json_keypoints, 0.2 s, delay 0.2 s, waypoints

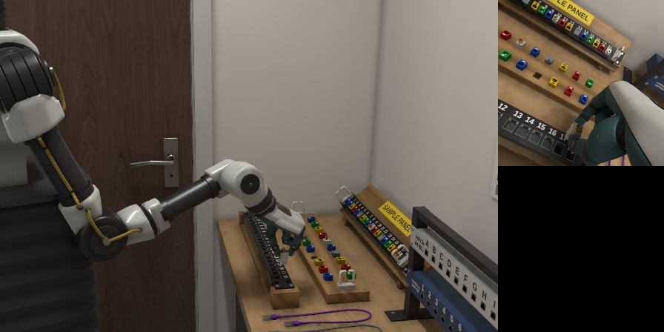R 543 -235 102, 6 16 -98, 94 -33 0, 6, tips 15 32 124, 15 61 126, 6 45 63, -10 43 55, -22 42 50. Base. Camera -139 -1315 677, 46 84 -28, 88 -48 1
{"arm": {"points": [535.5, -255.1, 219.9, 530.4, -231.0, 101.8, 555.1, -239.6, 101.8], "thumb": [15.2, 31.8, 124.2], "index": [15.4, 60.7, 125.5], "middle": [6.5, 45.2, 63.0], "ring": [-10.4, 43.1, 55.5], "little": [-22.2, 42.2, 50.5]}, "base": [0.0, 0.0, 0.000]}

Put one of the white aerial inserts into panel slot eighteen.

{"arm": {"points": [514.8, -267.3, 207.7, 511.8, -243.7, 89.7, 530.7, -250.2, 89.6], "thumb": [16.1, 43.4, 120.8], "index": [17.6, 49.7, 122.4], "middle": [6.3, 44.1, 64.2], "ring": [-10.2, 42.6, 55.8], "little": [-21.8, 42.1, 50.3]}, "base": [0.7, 0.0, 0.000]}
